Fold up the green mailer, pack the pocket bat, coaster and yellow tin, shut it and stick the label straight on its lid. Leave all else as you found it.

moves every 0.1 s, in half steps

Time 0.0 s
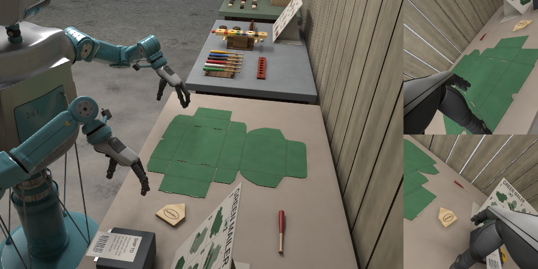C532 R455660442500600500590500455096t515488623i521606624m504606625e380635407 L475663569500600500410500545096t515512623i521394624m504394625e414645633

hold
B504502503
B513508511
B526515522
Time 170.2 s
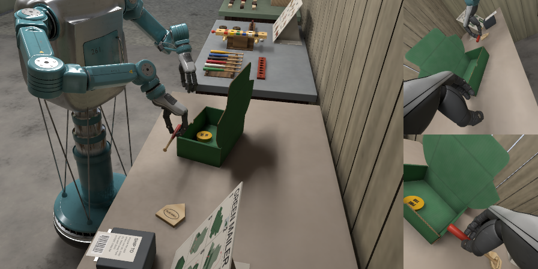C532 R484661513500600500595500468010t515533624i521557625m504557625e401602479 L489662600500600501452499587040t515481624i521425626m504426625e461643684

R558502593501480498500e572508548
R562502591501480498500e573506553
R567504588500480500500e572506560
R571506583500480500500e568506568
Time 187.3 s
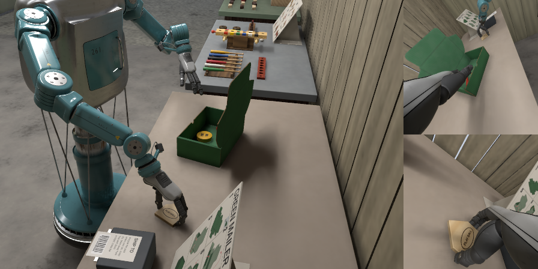C532 R483691446500600500578500437069t515506625i521590625m504590625e400614482 L489662600500600501452499587029t560399575i526361600m504350605e461643684

Lt492496499i501496496
R500494500 L500498497498500499500t496499501i500498498
R500472500 L503488490495496496500
R499448507500498500500 L507478480492494494500t499499499i500499499
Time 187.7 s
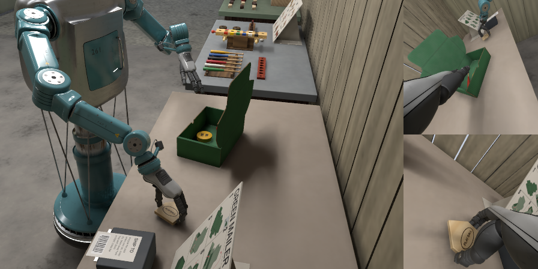C532 R483688446500600500578500437069t515506625i521590625m504590625e399613481 L490661598501600499450502587030t556397575i527357597m504347602e461644684

R500434534500488500500 L507470470488490490500
R500432562500476500500 L510466464486488488500t500499499
R502438585500468500500e467462477 L511462462485488487500
R500446597502464501500 L513462459485490487500
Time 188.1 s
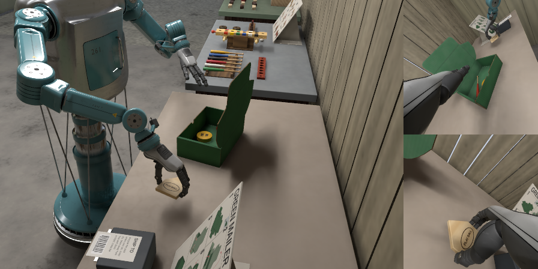C532 R483674460500600499588499452069t515506625i521590625m504590625e392605476 L492653590510599489444515581029t556396574i527357597m504347602e462646678

R500450602502462501500 L513462459485490487500
R502454601502460501500 L513462459485488487500t501500500
R506458599502460501500 L515460458486488486500
R514464598502460501500 L515462458486488486500
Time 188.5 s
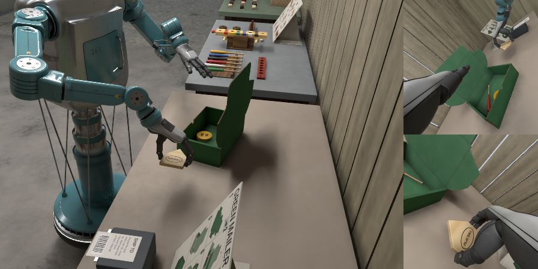C532 R484665481500600499598500478069t515506625i521590625m504590625e389601474 L495645581521596480440529574030t557396574i527357597m504347602e463648669

R521474596500462500500t500528496m501490499e528488508 L518462457483488486500t497499500
R529482593500462500500e539490512 L516462456483488486500
R536492591502462501500e549498520 L518460457485488487500
R545498587503462500500e556504526 L517460454485488487500t501500500
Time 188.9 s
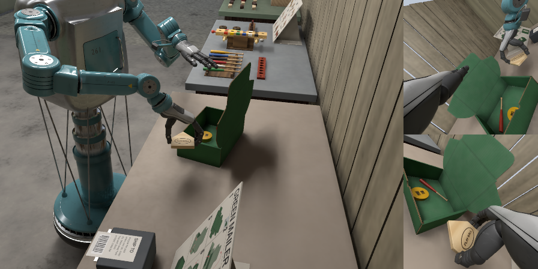C532 R490662500500600499600500506069t514506624i521590625m504590625e397599476 L499636571532591472437542565029t554395574i527357597m504347602e464649659

R547502587501462498500e560506532 L520460454485488487500t501501500
R546504585500462500500e560508537 L523464454486490486500
R546502585500462500500e561510543 L529466453487490487500t498500500
R547506587500462500500t503528497e561512549 L533472455488492490500t494498501
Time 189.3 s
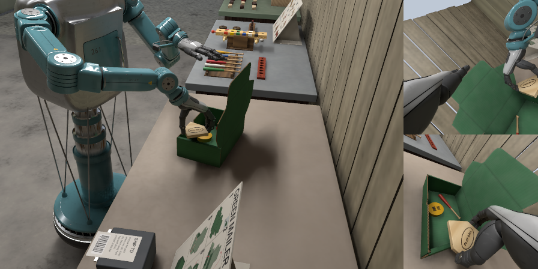C532 R500662518500600500594500533069t514506624i521590625m504590625e410601484 L505629561542584466436554555029t555396574i527357597m504347602e465649648

R546514585500462500500e563518556 L540480452491494492500t498499500
R539530575500466500500e553526558 L546490455492496494500t502501500e523476475
R524562546501480498500e534540550 L550498459495496496500e532468487
R510592519501492498500e515552538 L553504461
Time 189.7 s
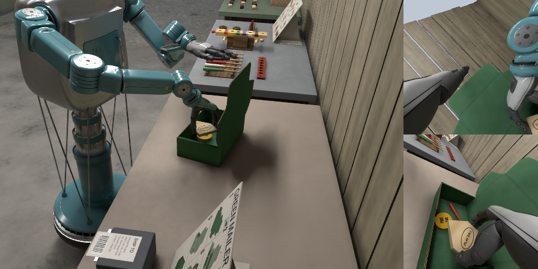C532 R507672531500600500586500551069t515506624i521590625m504590625e421606495 L515627552546581464436558550029t555396574i527357597m504347602e469644642

R503602503e507556532 L553508461e524474484
R501590498 L551510464e530470489
R500566500 L544508472e525472492
R500542500 L532504480
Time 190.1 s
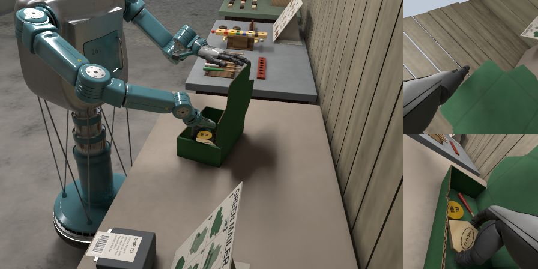C532 R507689531500600500586500551069t515506624i521590625m504590625e422617502 L525629545546581464436558550030t556396574i527357597m504347602e474638639

R500520500 L515502489
L504500495
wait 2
Rt501519499i500488500m500493500
Rt500504500i500497500m500498500
Rt500499500i500501500m500501500
